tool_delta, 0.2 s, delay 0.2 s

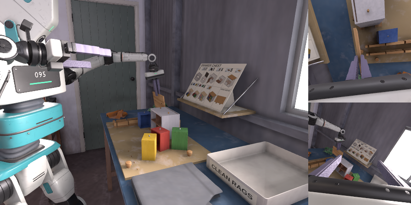R -204 -12 643, 67 7 74, 72 -28 -63, 128. L 26 221 1261, 16 98 7, -92 17 -35, 8. Base. Camera 448, 0 22 98, 100 0 0

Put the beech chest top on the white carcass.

R500500500 L563505466543500500492 B500500500
